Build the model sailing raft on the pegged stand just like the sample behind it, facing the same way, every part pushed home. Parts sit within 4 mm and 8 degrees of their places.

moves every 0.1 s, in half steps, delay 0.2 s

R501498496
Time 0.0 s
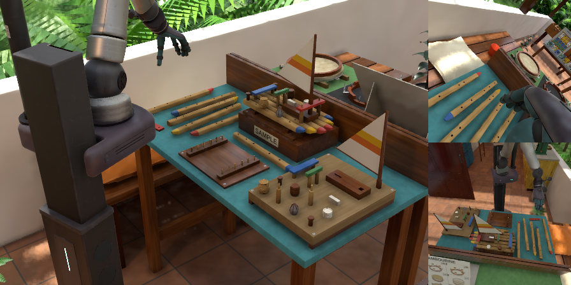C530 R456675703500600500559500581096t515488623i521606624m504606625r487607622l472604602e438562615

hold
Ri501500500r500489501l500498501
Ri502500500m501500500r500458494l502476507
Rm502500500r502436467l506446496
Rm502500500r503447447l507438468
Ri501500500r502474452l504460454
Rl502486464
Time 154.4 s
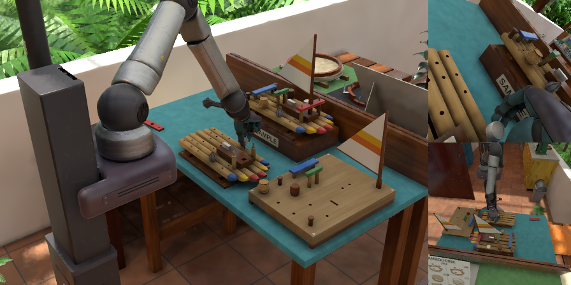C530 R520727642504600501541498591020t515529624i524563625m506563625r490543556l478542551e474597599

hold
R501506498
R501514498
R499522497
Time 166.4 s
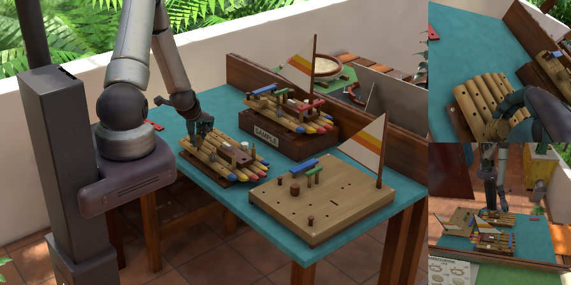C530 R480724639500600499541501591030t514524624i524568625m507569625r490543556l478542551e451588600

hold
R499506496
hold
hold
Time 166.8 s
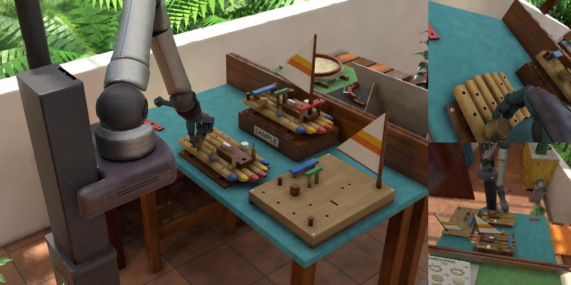C530 R480725640500600500541500591030t516524624i524568625m507568625r490543556l478542551e451588600

R499498496
R499492496
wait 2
R499494497
hold
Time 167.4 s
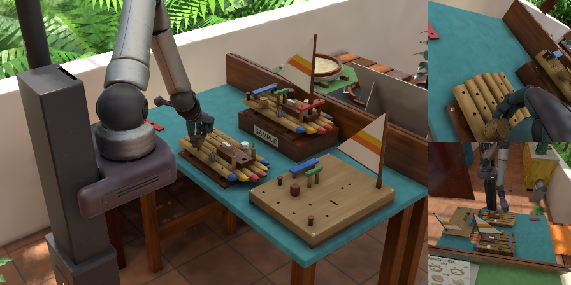C530 R480724640500600499541500591030t516524624i524568625m507568625r490543556l478542551e451588600

hold
Rt499512498i500497500
R499498497503500499500
R498496499507500498500
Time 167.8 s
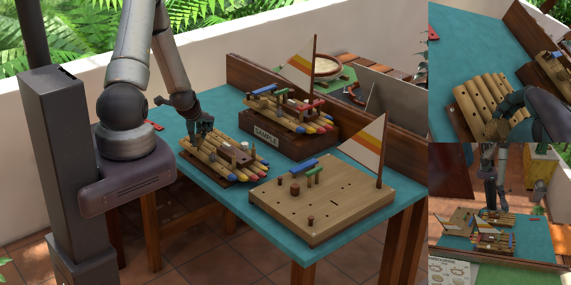C530 R480724640500600500541500591030t516524624i524568625m507568625r490543556l478542551e451588600

R498498499507500498500
hold
R501502498
R501506498
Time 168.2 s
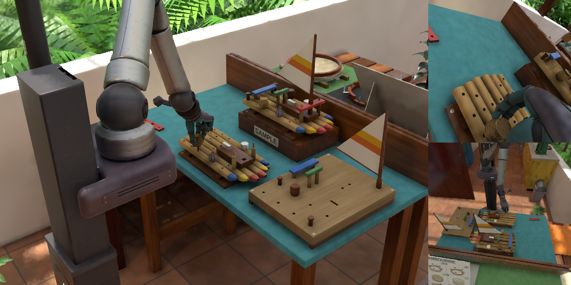C530 R480723640501600502541498591030t515524624i524569625m507569625r490543556l478542551e451588600

R501508498
R501510498
R499508497
R499506497
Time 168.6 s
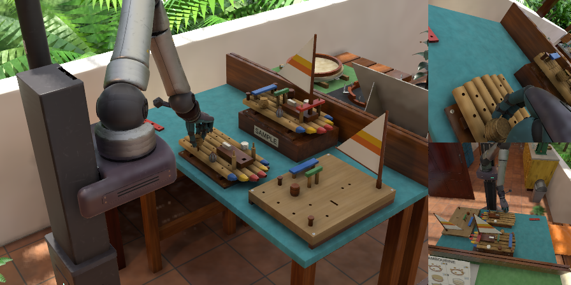C530 R480724640501600503541497591030t515524624i524569625m507569625r490543556l478542551e451589601

hold
Rt501511497m499493498
hold
hold
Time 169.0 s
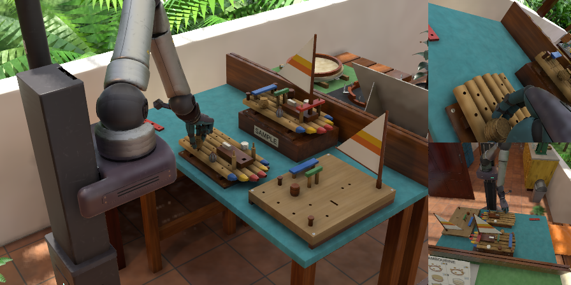C530 R480726640501600503541497591030t515524624i524569625m507569625r490543556l478542551e451590601

R501506498
R501514498
R499520496
R499520496
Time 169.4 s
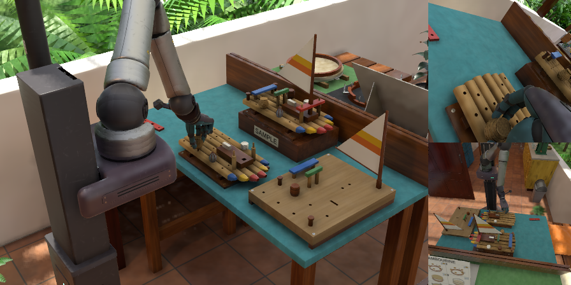C530 R480726640501600503541497591030t515524624i524569625m506569625r490543556l478542551e451590602

R499514496
hold
hold
hold
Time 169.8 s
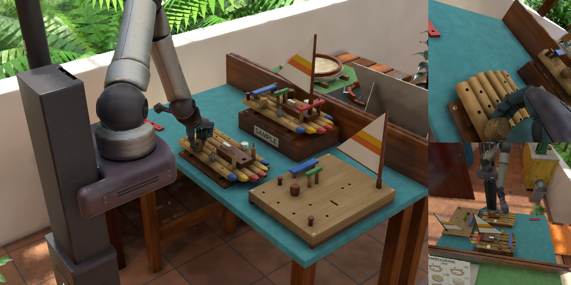C530 R480729640501600503541497591029t515524624i524569625m506569625r490543556l478542551e451593603

Rt500505499i500498499m500497499
R499500497t500501500i500501500m500500501
Rt500498500i500503500m500502500
Rt500496500i500505500m500505500
Rt500493500i500508500m500508499r500499502l500499501
